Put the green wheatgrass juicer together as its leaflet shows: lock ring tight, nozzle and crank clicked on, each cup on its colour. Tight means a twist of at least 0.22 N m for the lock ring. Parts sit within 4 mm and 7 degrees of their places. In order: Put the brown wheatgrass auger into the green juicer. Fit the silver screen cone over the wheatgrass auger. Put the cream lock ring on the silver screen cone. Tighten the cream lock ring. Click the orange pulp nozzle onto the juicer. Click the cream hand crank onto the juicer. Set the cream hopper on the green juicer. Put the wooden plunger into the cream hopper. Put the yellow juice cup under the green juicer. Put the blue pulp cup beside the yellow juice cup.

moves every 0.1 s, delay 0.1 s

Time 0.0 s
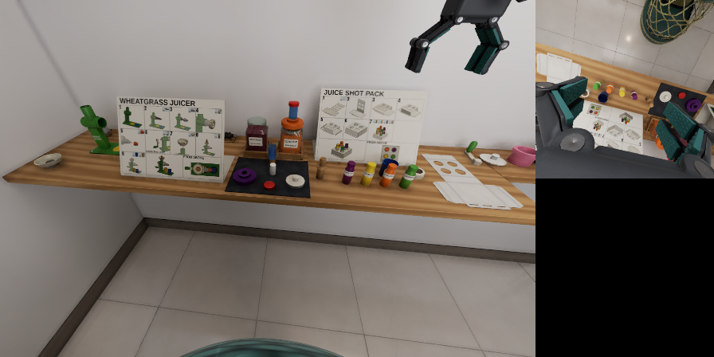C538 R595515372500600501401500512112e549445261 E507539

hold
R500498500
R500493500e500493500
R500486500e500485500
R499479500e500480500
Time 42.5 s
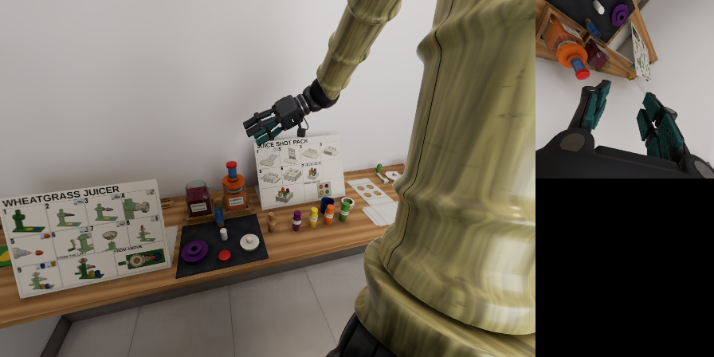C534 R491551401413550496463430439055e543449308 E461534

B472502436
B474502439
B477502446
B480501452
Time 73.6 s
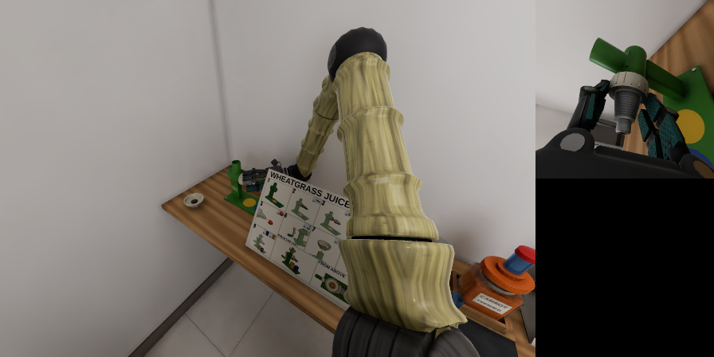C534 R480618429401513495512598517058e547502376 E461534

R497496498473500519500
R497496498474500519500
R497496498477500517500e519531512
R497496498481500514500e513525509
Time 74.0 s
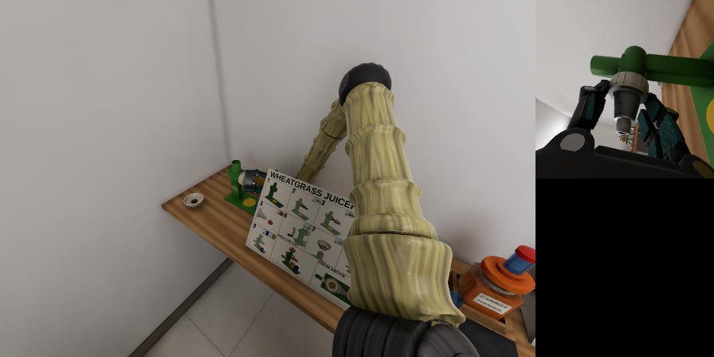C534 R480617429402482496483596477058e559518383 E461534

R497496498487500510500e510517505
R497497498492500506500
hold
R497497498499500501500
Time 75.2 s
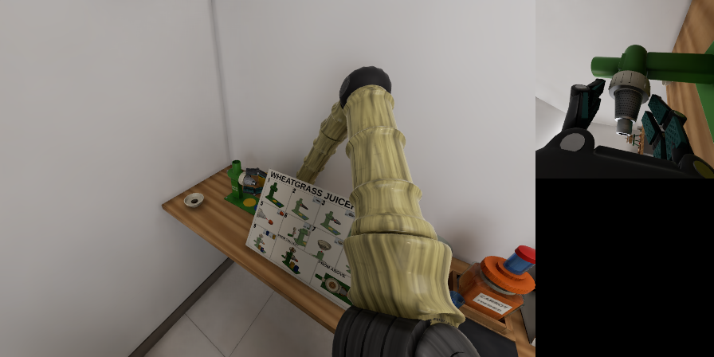C534 R479617429401484496485597480072e560520384 E461534

R499501499526500481500
R499501500527500480500e472463481
R500501500527500480500
R500501500526500480500e469465478
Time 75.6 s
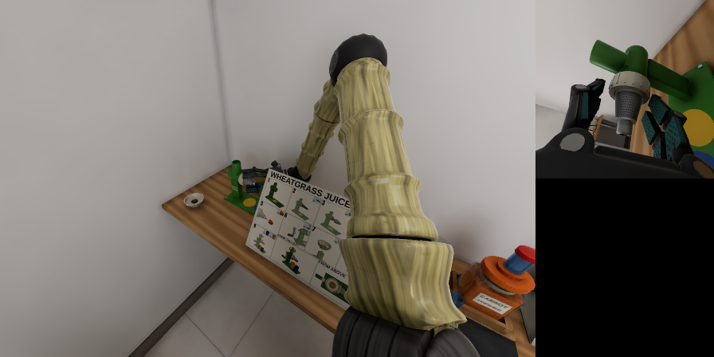C534 R479617429401515496514597521072e549504377 E461534

R500501500526500480500
R500501500526500480500e467468475
R500500500526500480500
R500500501526500481500
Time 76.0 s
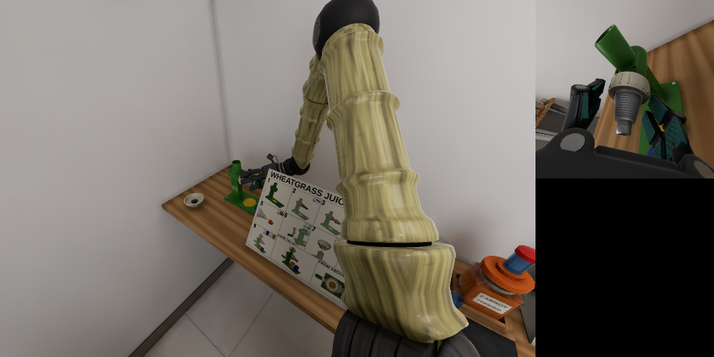C534 R480618430410543508540573556072e536490368 E461534

R500500501523500483500e471478477
R501500500519500485500
R500501500513501489500
R500500500508501494460
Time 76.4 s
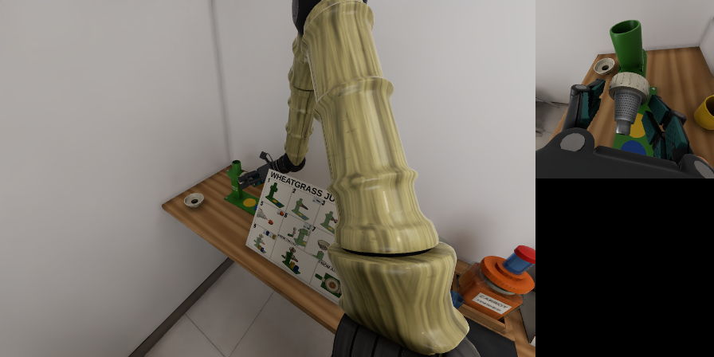C534 R480618430423559525554539575072e525480358 E461534

R500500500501500499460
R499500500495500503460
R498499499489500508460e514508510
R498499499483500513490
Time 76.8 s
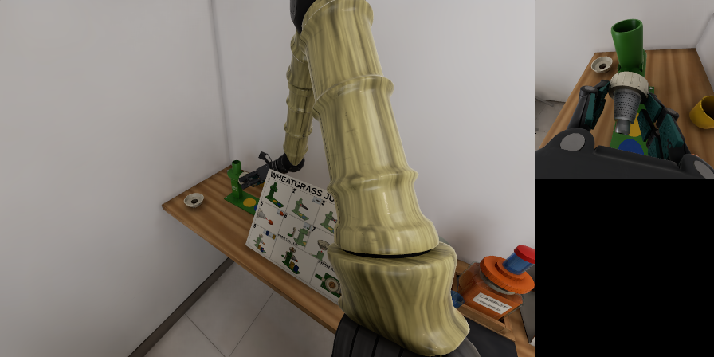C534 R480618430423558525554541574058e523479357 E461534

R497499498478500517490e526520522
R497499498475500519490
R496498498474500519500
R496498498473500520500e530531526
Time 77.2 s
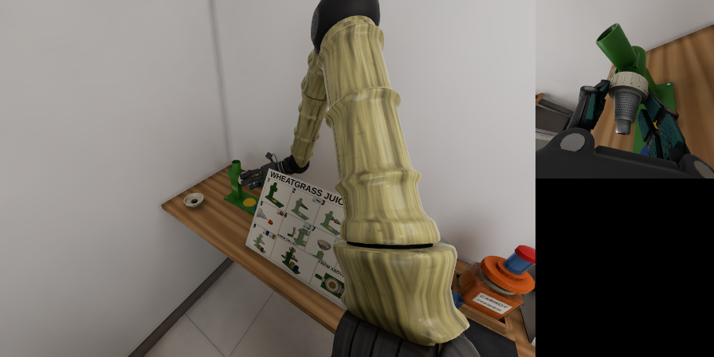C534 R480618430408539505536579550058e538490368 E461534

R496498498473500520500e528534525
R496497498473500520500e528535523
R496497497473500520500e528536521
R496497498473500520500e527537519
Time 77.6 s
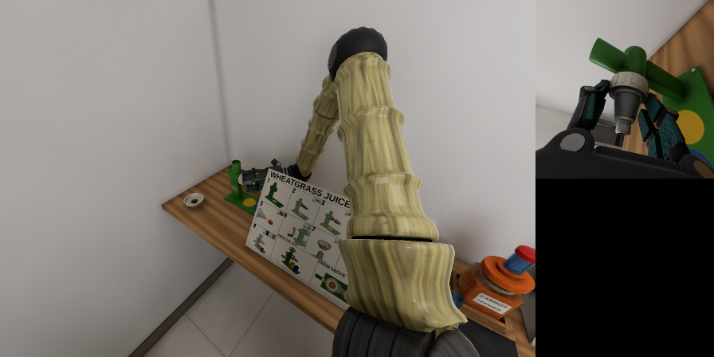C534 R480618429401513495512598517058e547502376 E461534

R496496498473500520500e525537517
R496496498473500519500e524536515
R496496498477500517500e520531512
R497496498481500514500e515526509
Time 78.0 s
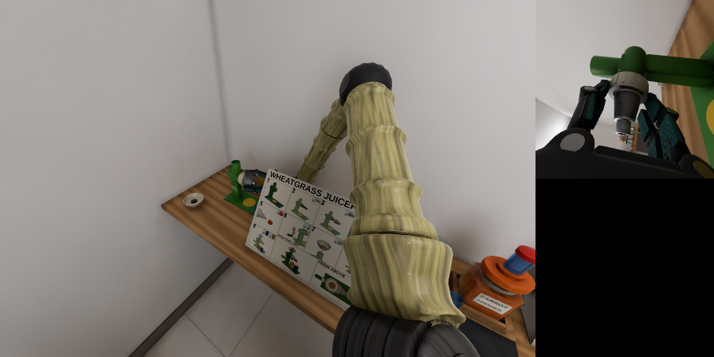C534 R479617429402482496483596477058e559518383 E461534

R497496498487500510500e509519506
R496496498492500506514
R496497498499500501500
R497498498505500497500
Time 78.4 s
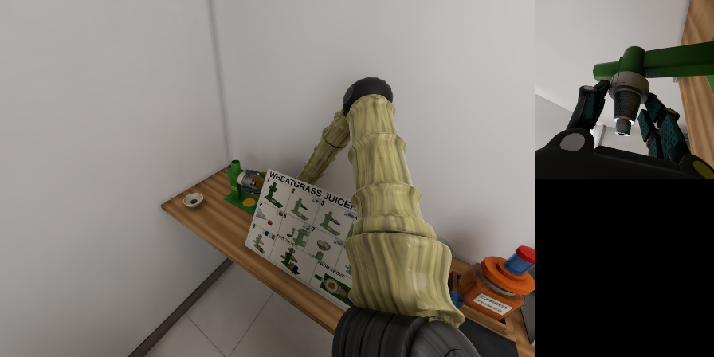C534 R478617429405469501471588461066e563526385 E461534

R499500498512500492500
R500501499517500487500
R501502501521500484500e480470490
R501502500525499482500
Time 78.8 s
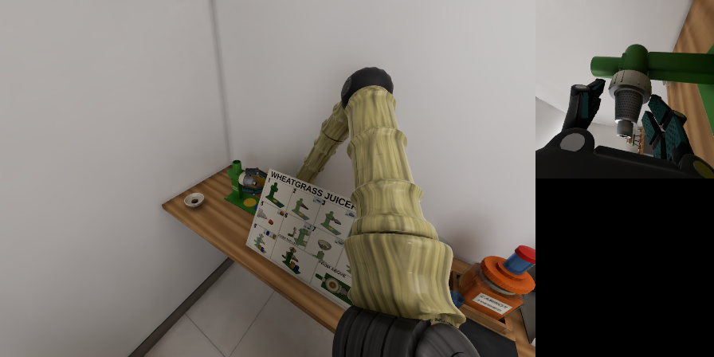C534 R479617429401484496485597480072e561520384 E461534

R498501499527499480500e473463484
R498500498527500480500
R499500499527500480500e471463479
R501501500526500480500
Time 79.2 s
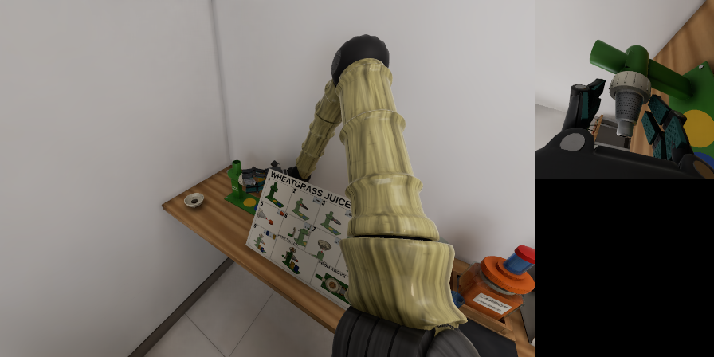C534 R479617429401515496514597521072e551505378 E461534

R500501501526500480500e468466476
R500501501526500480500
R500501500526500480500e468470475
R500500500526500481500
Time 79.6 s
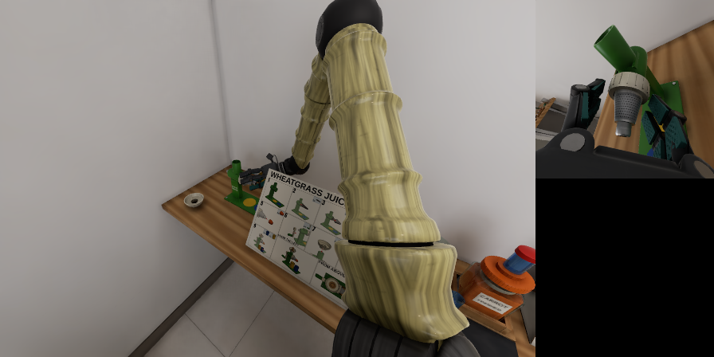C534 R479618430410543508540573556072e538490368 E461534

R500500501523500483500e471478476
R501500501519501485500
R500501500514501489500
R500500500508500494460
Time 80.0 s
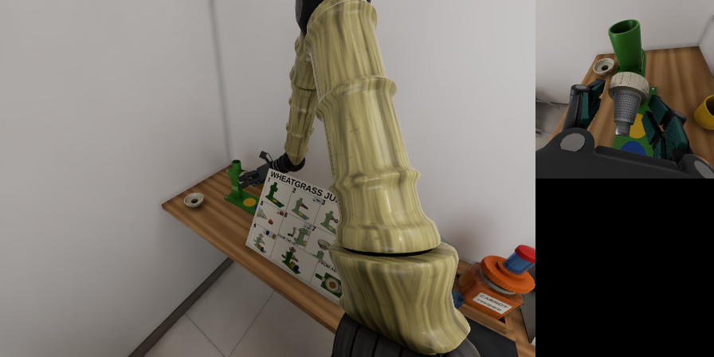C534 R480618431424559527555537575072e525479357 E461534

R500500500501500499460
R499500500495500503460
R498499499489500508460e514508511
R498499498483500513490
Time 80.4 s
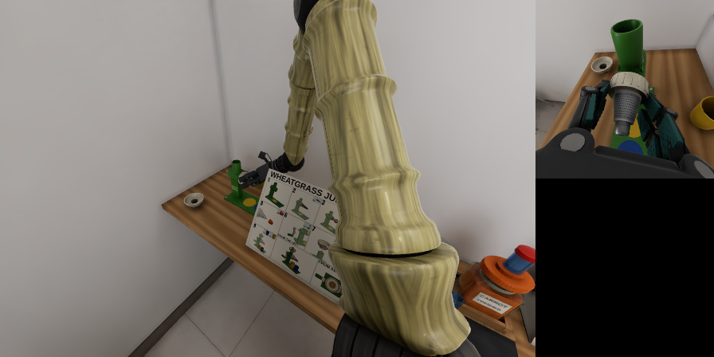C534 R480618431423558524554541574056e525479357 E461534

R498499498478500516490e526520522
R498499498475500519490
R497498498473501520500e530529526
R497498497473500520500
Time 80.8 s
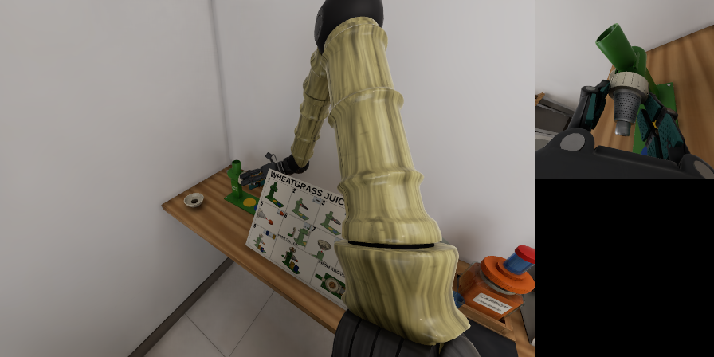C534 R479618430408539504536579549056e539491368 E461534

R497498497474500519500e528533524
R497497497473500519500
R497497497473500520500e527536521
R497497497473500520500
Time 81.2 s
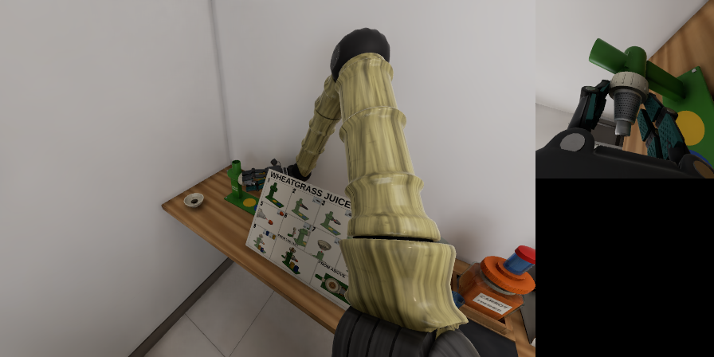C534 R479618430401513495512598517056e549502376 E461534

R497496497473500519500
R497496498474500519500e522535514
R497496498477500517500e516530511
R497496498481500514500e514525508
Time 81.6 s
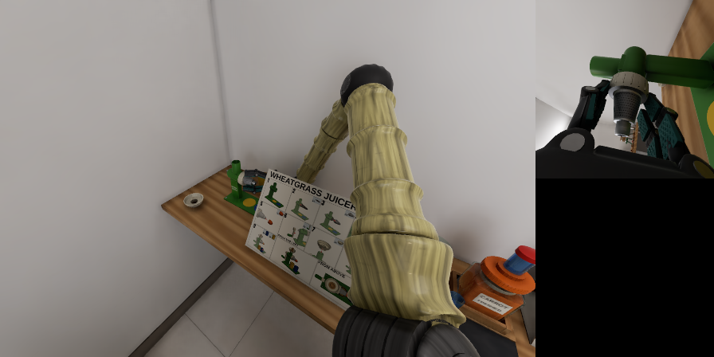C534 R479617429402481496483596477056e560518383 E461534

R497496498487500510500e511517505
R497497498492500506500
hold
hold
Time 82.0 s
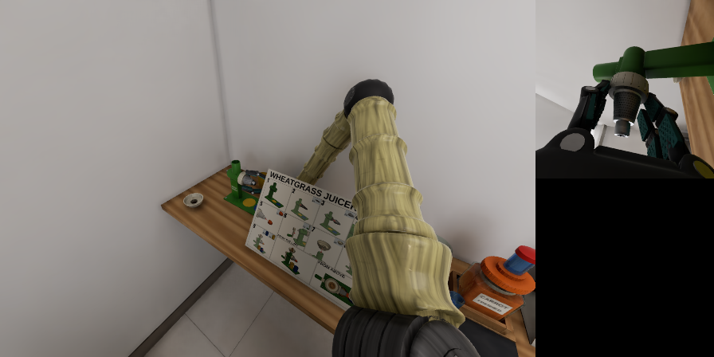C534 R479617429405468500470587461056e564527385 E461534

R497497497502500498516
R497497497506500495500
R498499498512500491500
R500502500517500488500e485477493
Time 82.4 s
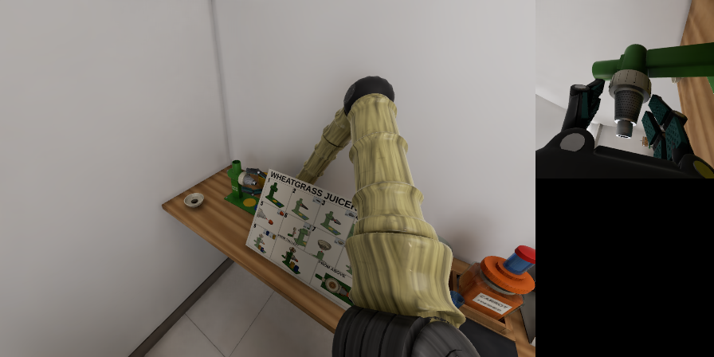C534 R479616429403475498477592469073e564523385 E461534

R500502500522500484500
R499501500526500481500
R499500499527500481500e474463484
R499500499526500481500
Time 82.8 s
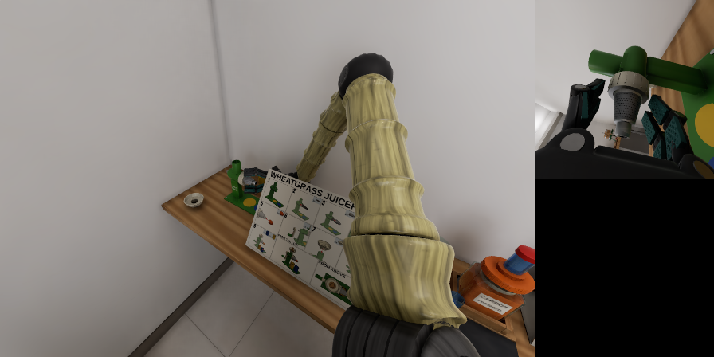C534 R479617430400503494503600506073e554509380 E461534

R499501500526500480500
R500501500526500480500e470464478
R500500500526500480500
R499500500526500480500
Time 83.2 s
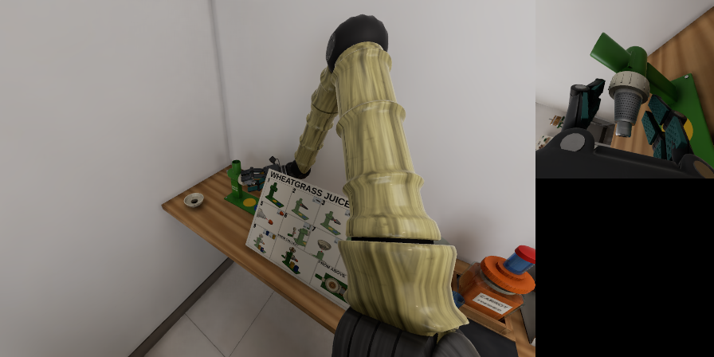C534 R479618430405530501528588539073e545497373 E461534

R500501500526500480500e468470475
R501501501526500480500
R500500501523500482500
R500500500519500485500e475483480
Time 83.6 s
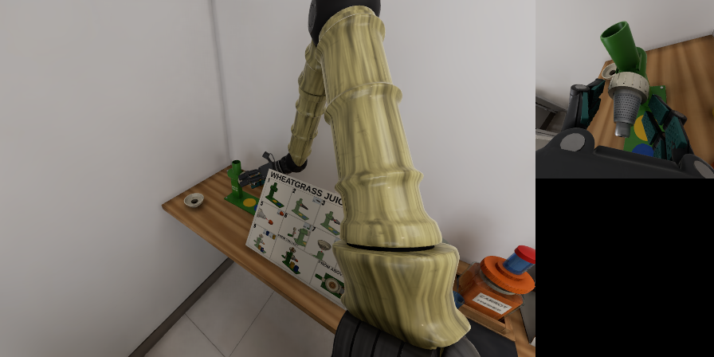C534 R479618431417553518549554568073e532484362 E461534

R501500500514500490500
R500500500508500494460
R500500500501501499460
R499500499495500503460
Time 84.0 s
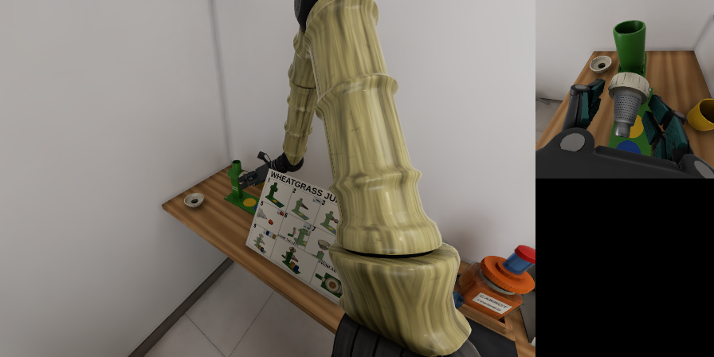C534 R480618431425560528555534576069e525479356 E461534

R499500499489500508460
R498499498483500513490e520514517
R498499498478500517490
R497499498475500519490
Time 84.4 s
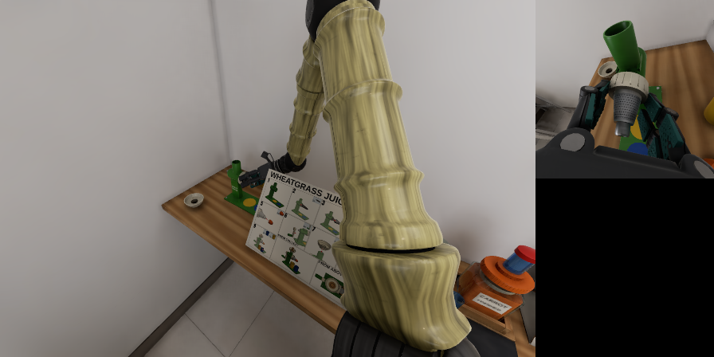C534 R479618430416552516549557566058e531482360 E461534

R497498498474500519500e528529525
R497498498473500520500
R496498497473500520500e527534524
R497497497474500519500e525535522
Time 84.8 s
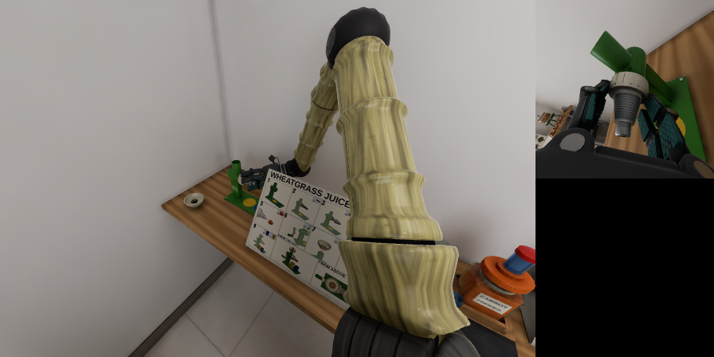C534 R479618430404528499526590536058e544495371 E461534

R496497497474500519500
R496497497473500520500e525537519
R497496498473500520500e522539518
R497496498474500519500e522537515
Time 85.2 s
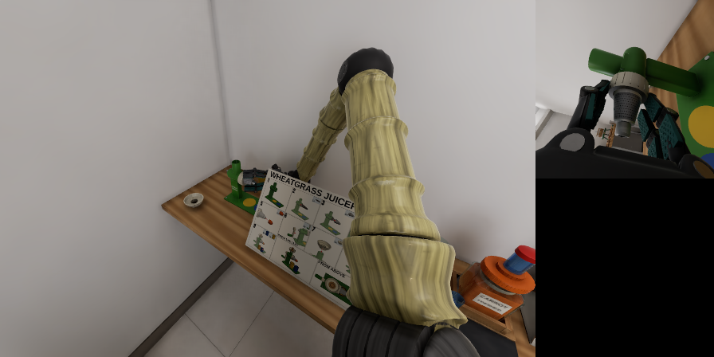C534 R479617430400496495497600496058e556510380 E461534

R497496498477500517500e519531511
R497496498481500514500
R497496498487500510500
R497497498493500506515
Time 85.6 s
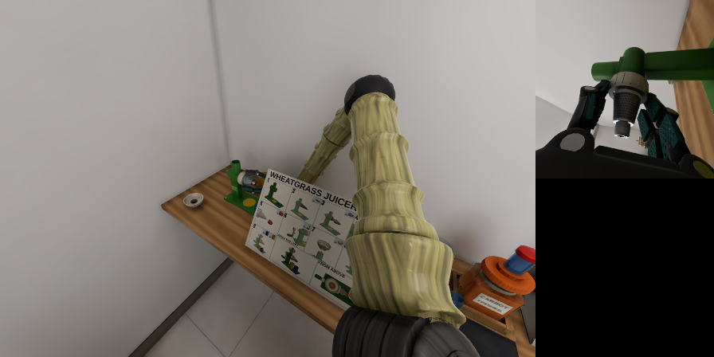C534 R479617429404471500472589463058e565526385 E461534

R497497497500500501500
R498498498505500496500
R499500499511500491500
R500502500517500488500e484478494
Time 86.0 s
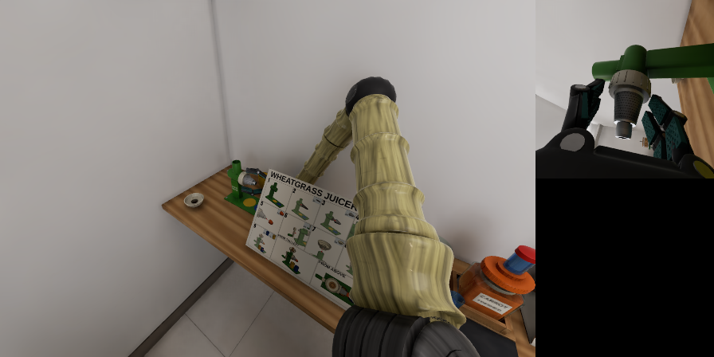C534 R479616430404473499475591467073e566525386 E461534

R501503500522499484500
R499501499525499481500
R498500499527500480500e475462484
R499500499527500480500
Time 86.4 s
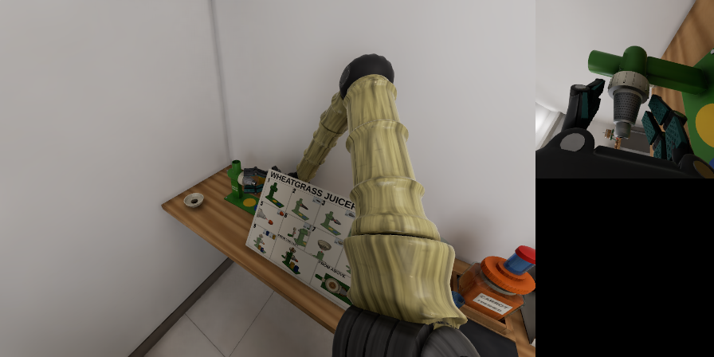C534 R479617429400500494500600500073e558513381 E461534

R499501500526500481500e472463480
R500501500526500481500
R500501500526500480500e470465476
R500500500526500480500
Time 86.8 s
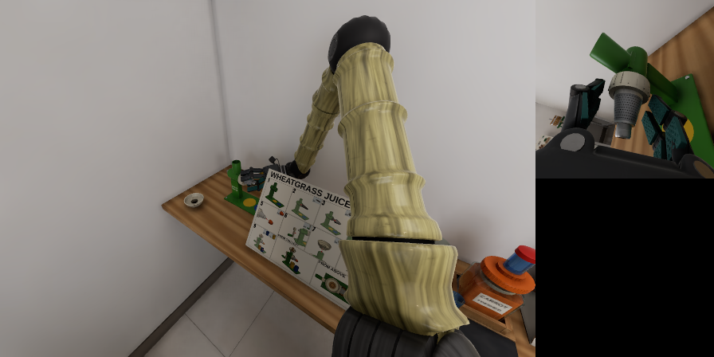C534 R479618430405530500528588539073e546497373 E461534

R500501500527500480500e469469475
R500501501526500480500
R501500501523500482500
R501500500519500485500e477483480
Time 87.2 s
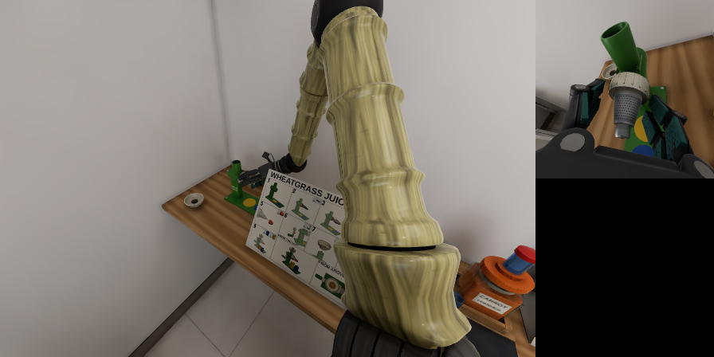C534 R479618431419555519551550570073e532482360 E461534

R500500500513501490500
R499500500508501494460
R499500500501500499460
R500500500495500503460
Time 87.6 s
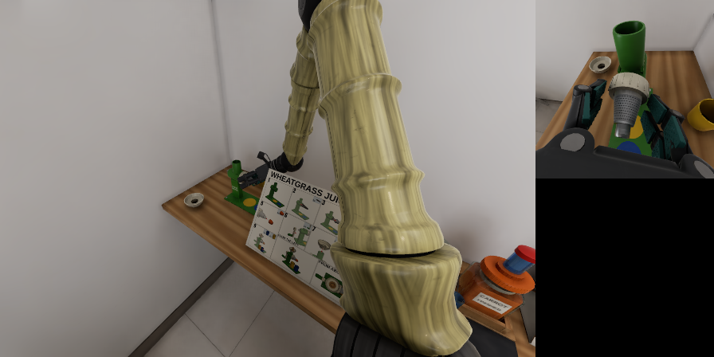C534 R479618431425560528556534576060e527479356 E461534

R499500499489500508490
R498500498483500513490e519514517
R498499498478500517490
R497499498475500519500e527526524
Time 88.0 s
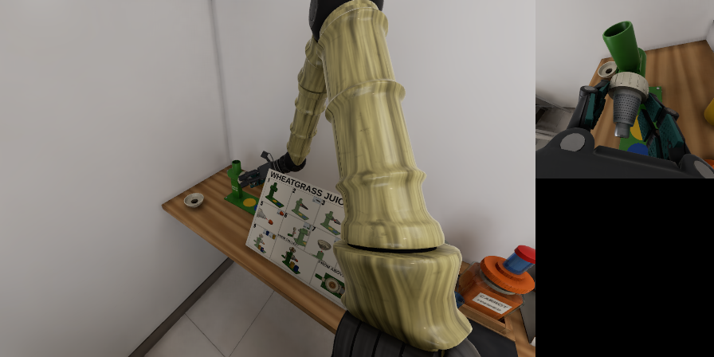C534 R479618431416552516549557566058e532482360 E461534

R497499497474500519500
R497498497473500519500
R497498497473500520500e528534525
R497498497473500520500
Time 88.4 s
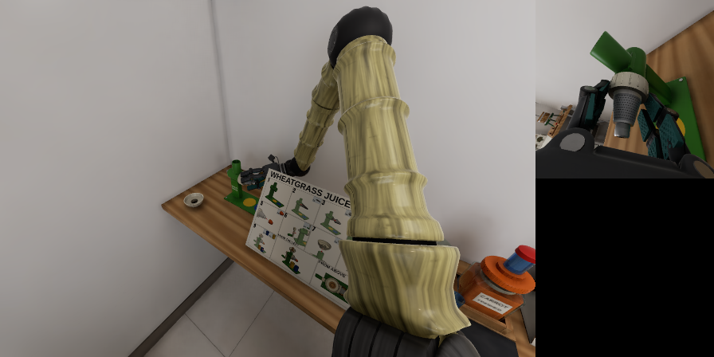C534 R479618430404529499526589536058e545494371 E461534

R497497497473500520500
R497497497473500520500e525538519
R497496497473500520500
R497496497474500519500
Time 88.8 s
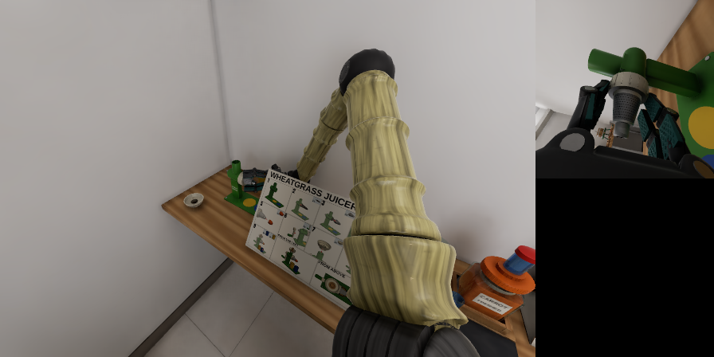C534 R479618430400497494497600496058e557511380 E461534

R497496497477500517500e517532511
R497496498481500514500e511527509
R497496497487500510500e509519506
R497497497492500506500
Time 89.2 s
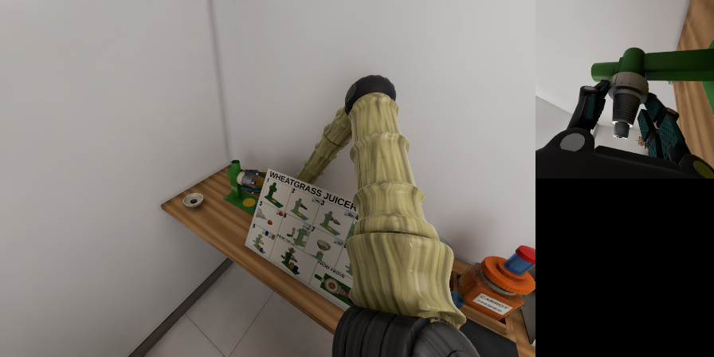C534 R478617429404472500474590465058e564524384 E461534

hold
hold
R497497497503499499515
R497497497507499496514
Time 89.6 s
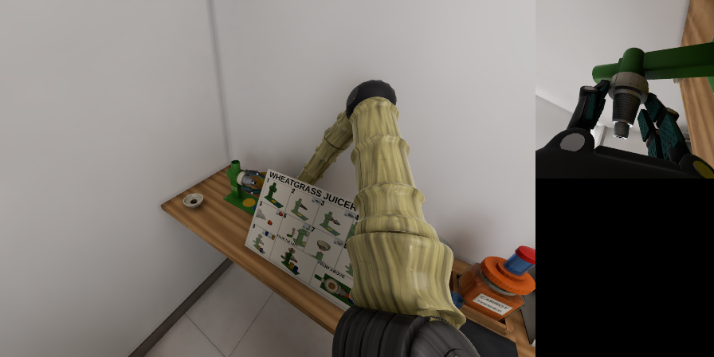C534 R478617429405469501471587461058e566527385 E461534

R497498497512500492500
R499501499517500488500e486477493
R501502500522500484500
R501502501525500482500
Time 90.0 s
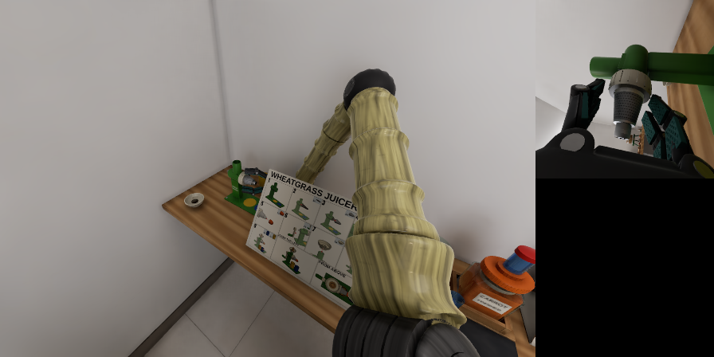C534 R478617430401484496485597481072e563521384 E461534

R500501500526500480500e475463484
R499500500527500480500
R498500499527500480500e471463481
R499501499526500480500
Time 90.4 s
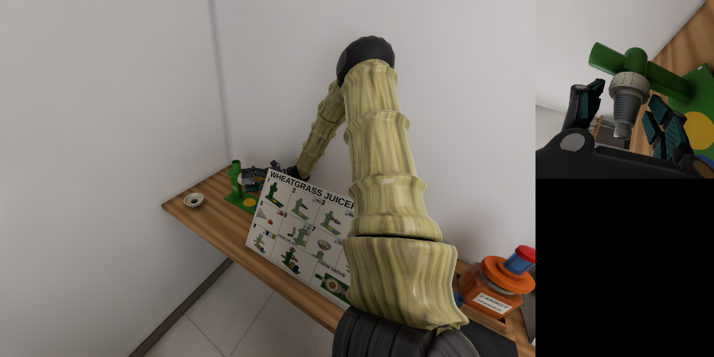C534 R478617430401515496514597521072e553505377 E461534

R500501500526500480500
R501501501526500480500e470468476
R501501501526500480500
R500500500525500480500
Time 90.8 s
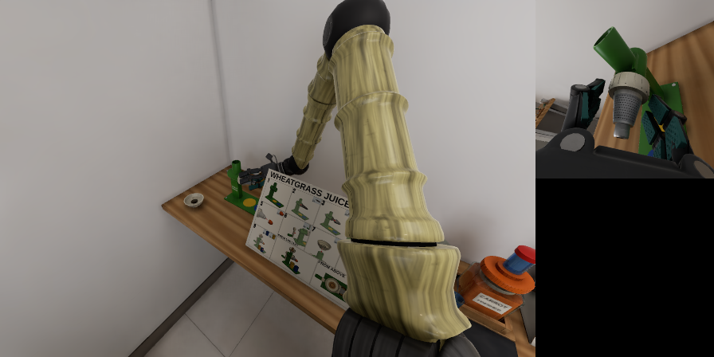C534 R479618430410543508540573556072e541490368 E461534

R500499500523500483500e473477477
R501500501519500486500
R500501501513500489500
R499500500507500494460
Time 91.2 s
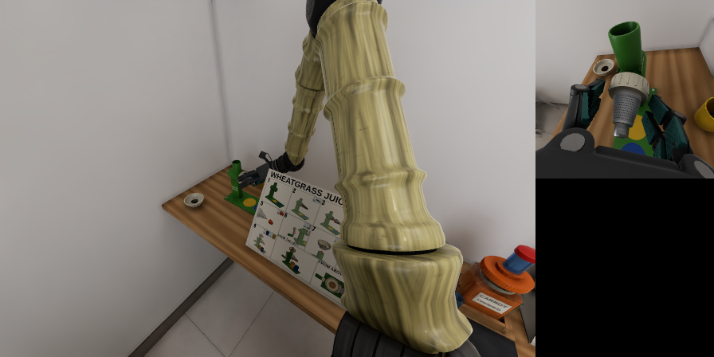C534 R479618431423558525554540574072e530480359 E461534

R499500499501500499460
R500500499495501504460
R499499498487500510460
R498499498481500514490e522516518
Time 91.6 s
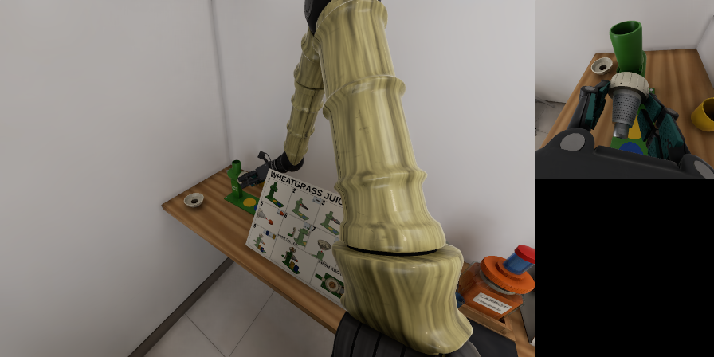C534 R479618431422558524553542573057e530480358 E461534

R498499498476500517490
R497498497473500520490e528528525
R497498497471501521500
R497497497471501521500
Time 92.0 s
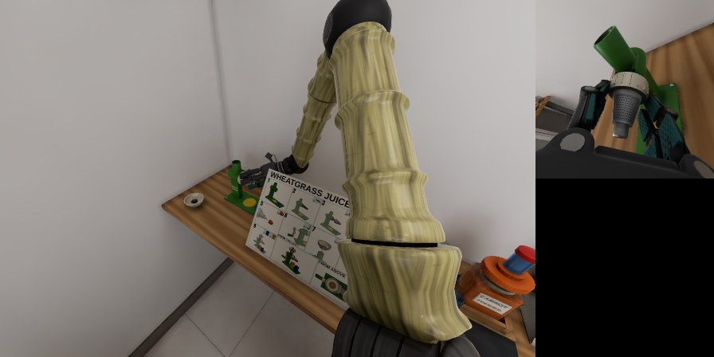C534 R479618430408539505536579550057e541489367 E461534

R497497497471500521500e527537524
R497497497472500520500
R497497497474500518500
R497497497478500516500e519530515
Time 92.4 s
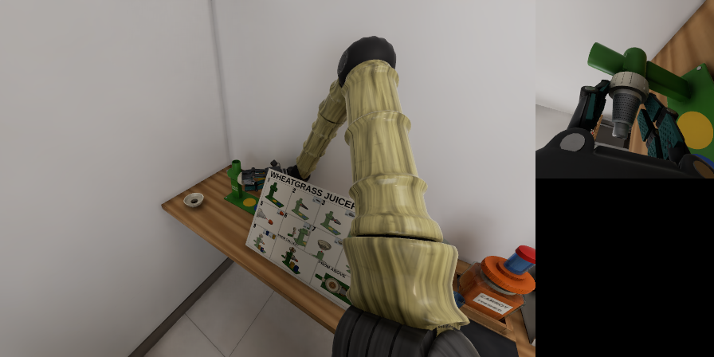C534 R479617430400504494504600507057e557509379 E461534

R498497498484500511500
R498497498490500507500
R498497498492500505500
hold
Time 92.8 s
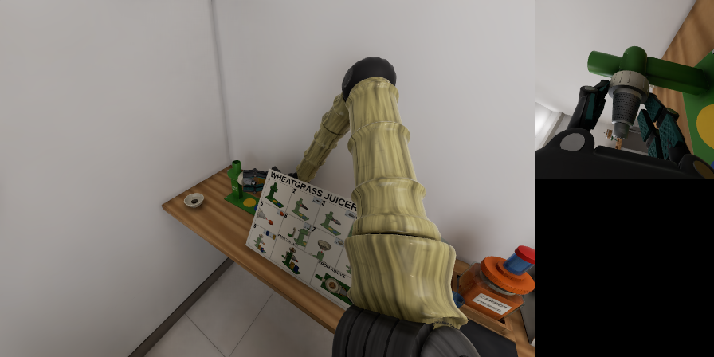C534 R479618430400494494494600493058e560515382 E461534

hold
R499498499497500502514
hold
hold
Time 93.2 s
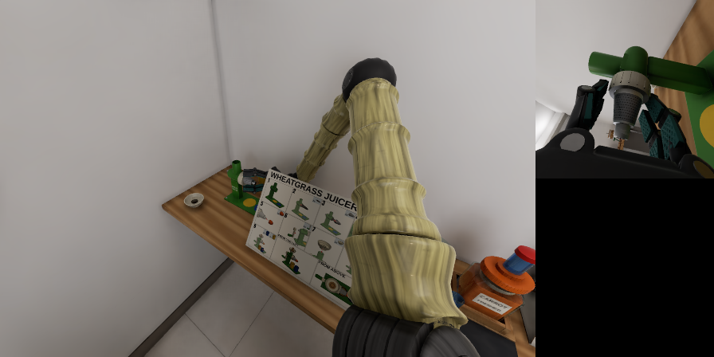C534 R478617430400492494493599492071e560515382 E461534

hold
hold
hold
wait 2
R505500500
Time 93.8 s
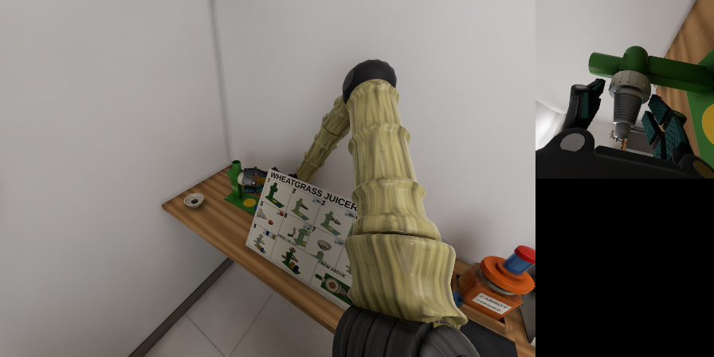C534 R478617430401491494492599490072e561516382 E461534

R511500500
R521501500
R527502500501500499500e511499497
R521502496504500497500e504493495
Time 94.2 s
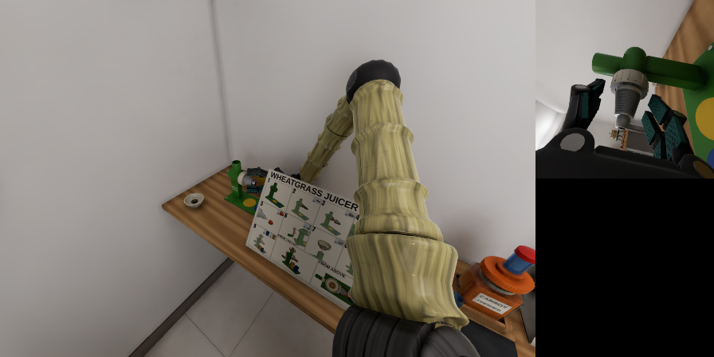C534 R484618430401492494492599490072e564516382 E461534

R510502491508500494485
R501502487511499491500
R496502485514499489500
R497503487514499489500
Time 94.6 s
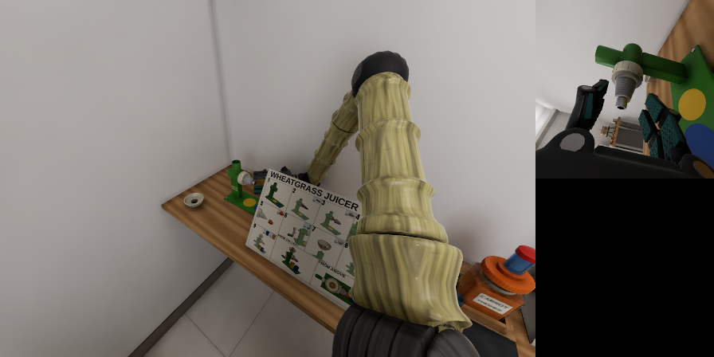C534 R489619427400501494501600501057e563511379 E461534

R500503490514499489500
R504503493514499488500e483478489
R506504495514499488500e482478489
R508504497514499489500e485481489
